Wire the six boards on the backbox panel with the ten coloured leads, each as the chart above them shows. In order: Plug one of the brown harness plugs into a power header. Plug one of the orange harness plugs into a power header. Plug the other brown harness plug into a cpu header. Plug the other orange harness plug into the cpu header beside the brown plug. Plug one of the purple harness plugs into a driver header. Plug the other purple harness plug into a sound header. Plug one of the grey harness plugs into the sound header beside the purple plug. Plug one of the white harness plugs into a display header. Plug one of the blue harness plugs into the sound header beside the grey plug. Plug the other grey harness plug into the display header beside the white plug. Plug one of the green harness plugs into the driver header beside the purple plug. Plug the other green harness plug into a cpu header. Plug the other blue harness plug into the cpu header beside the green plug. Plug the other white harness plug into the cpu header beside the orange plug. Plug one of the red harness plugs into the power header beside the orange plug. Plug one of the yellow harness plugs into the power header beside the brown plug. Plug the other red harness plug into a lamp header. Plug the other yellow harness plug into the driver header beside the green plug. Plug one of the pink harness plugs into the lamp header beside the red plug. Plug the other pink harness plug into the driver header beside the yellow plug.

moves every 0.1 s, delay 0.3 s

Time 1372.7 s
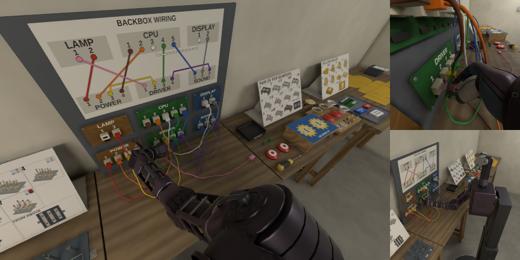C543 R451650385472572563591500541007t512527604i513554605m505538552r491536547l482536542e488615299 E453543

Rt504524491i504475490
Rt505525490i505474489
R498500501
hold
hold
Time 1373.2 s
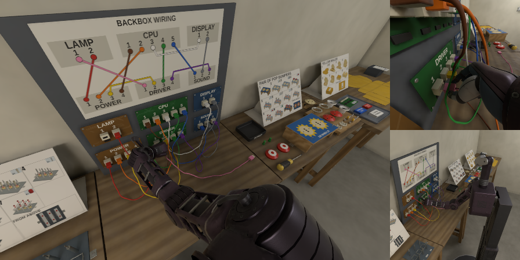C543 R451650385472572563591500541005t511529604i516555606m505538552r491536547l482536542e488615299 E453543

hold
hold
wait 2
R497501500503501501500t506530485i506468484
R497502499505502502500t507532484i507467483
R496501500501501501500
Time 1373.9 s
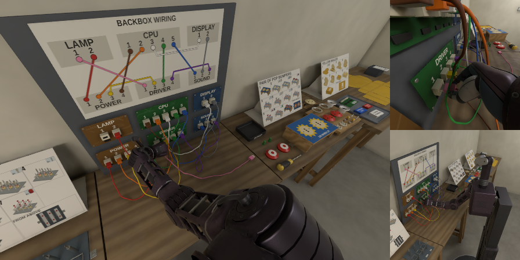C543 R451650385472572563591500541006t510528604i512554605m505538552r491536547l482536542e488615299 E453543

R496499501496501498500
R496497502494501497500
R496497502495500498500
R497500502500500501500
R497503501506500504500
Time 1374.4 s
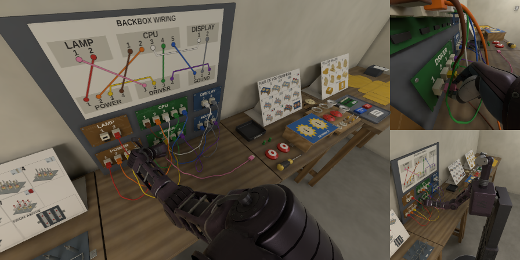C543 R451650385474573564592500538005t510529604i513554605m505538552r491536547l482536542e486614300 E453543

R497504501509500505500
R497504501508500504500
R496500502501500501500
R495497503493500496500
R494494504488500494500
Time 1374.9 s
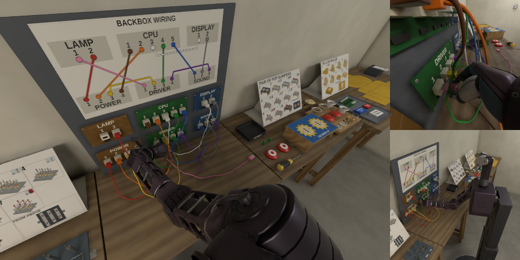C543 R450651386472568568593501538005t509529604i513555605m505538552r491536547l482536542e487615298 E453543

R494495504489500495500
R495499503498500499500
R495503502506499504500
R495503502506499504500
hold
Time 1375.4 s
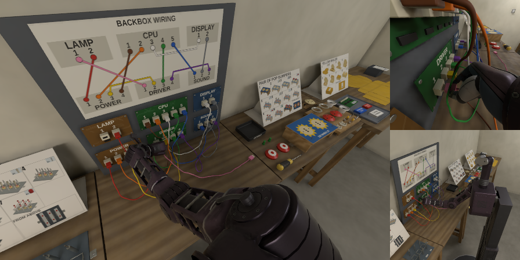C543 R450650386477577559593500536005t509529604i512555606m505538552r491536547l482536542e483611302 E453543

hold
R496501501501499500500t508534481i508463479
R498501500502499499500t509536479i509461477
R498502500504499501500
R497503500507499503500
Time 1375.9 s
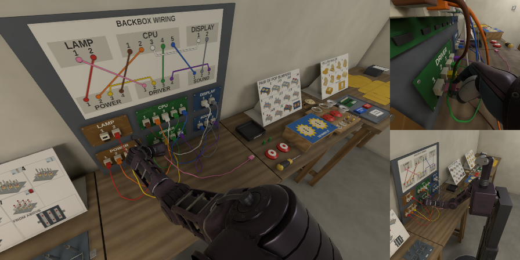C543 R450650386474573564593501537005t509529604i512555606m505538552r491536547l482536542e485613300 E453543

R497503500507499504500
R496503501505500504500
R496499502498500500500
R495495503490500495500
R495493504486500493500
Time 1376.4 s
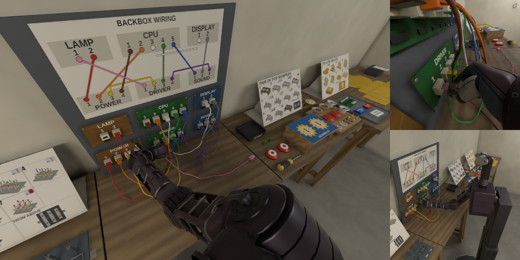C543 R450651385471566569593502537004t509531603i512556606m505538552r491536547l482536542e487615298 E453543

R495494504488500493500
R495499503497500499500
R496503501507500504500
R497504500507499504500
R496502501503499502500
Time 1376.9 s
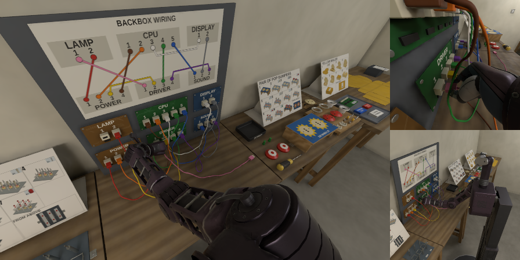C543 R450649386478578558593500536003t508532603i512557606m505538552r491536547l482536542e483611302 E453543

R496501502
hold
hold
R497501500501500500500
R498501499502500499500
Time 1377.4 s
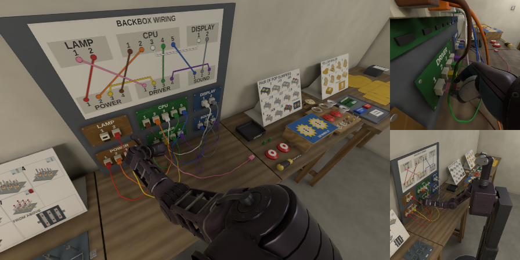C543 R450650386474573564593501536003t508533602i512558606m505538552r491536547l482536542e484612300 E453543

R498503499504500501500
R498504499506500503500
R498503499507500504500
R497503500505500504500
R496500502498500500500
R495495503490500495500
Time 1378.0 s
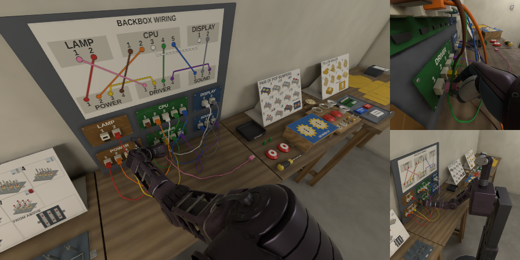C543 R450651385473568569594501535003t509533603i512558606m505538552r491536547l482536542e486614298 E453543

R495493503486500492500
R495494503487500493500
R495498502497500499500
R496503500507500505500
R496504500507499505500
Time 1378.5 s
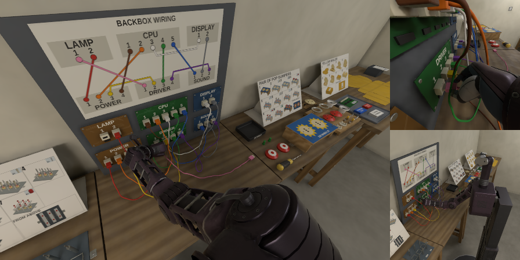C543 R450650386478576561594500534003t508533603i512558606m505538552r491536547l482536542e482610302 E453543

R496502501503499502500
hold
hold
R499500499t509527485i508461481
R501499497500500500500t508523489i507465485
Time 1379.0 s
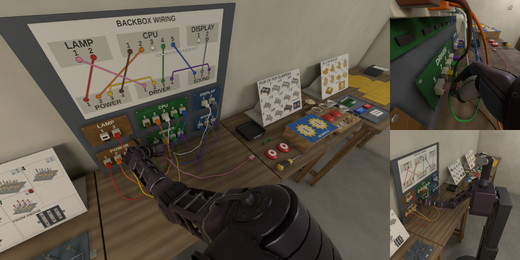C543 R449650386476573564594502534003t508534602i512559606m505538552r491536547l482536542e483612301 E453543

R502500495t507521491i506468487
R504500492t506520492i505470489
R505499491t505520492i505473490
R505499490t504515495i503481494
R504499490t503510497i501487496
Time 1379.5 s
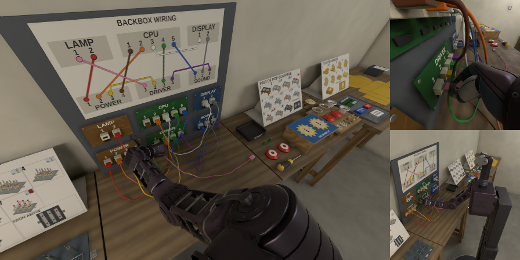C543 R451650384476573564594502534005t510530604i512556606m505538552r491536547l482536542e485614298 E453543

R504500491
Ri502488497
Rt501511497i502488497l500500501
R500499499
hold
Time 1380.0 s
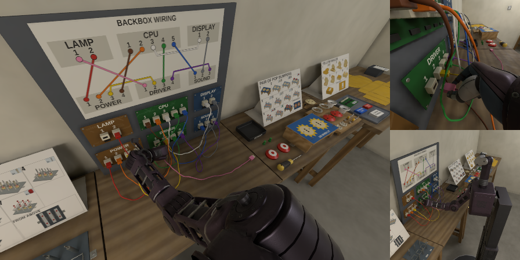C543 R453650380476573564594502534007t512527605i512555606m505538552r491536547l482536542e488617294 E453543

Rm500499501
Rl501499500
R500499498
R502499495
R504499491
R507499485500498500500
